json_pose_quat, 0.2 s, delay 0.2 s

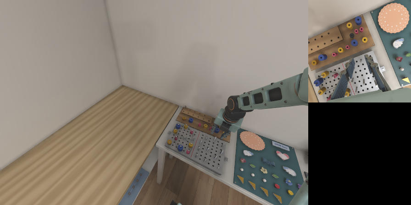R 510 127 74, 23 1 -97, -2 -100 -2, 40. Base. Camera -13 185 647, 60 45 -66, 60 -80 0
{"arm": {"position": [0.510, 0.127, 0.074], "rotation": [0.008, -0.993, 0.011, -0.116], "gripper": 0.040}, "base": [0.000, 0.000, 0.000]}

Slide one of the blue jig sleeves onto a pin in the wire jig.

{"arm": {"position": [0.542, 0.130, 0.073], "rotation": [0.007, -0.987, 0.147, -0.068]}}
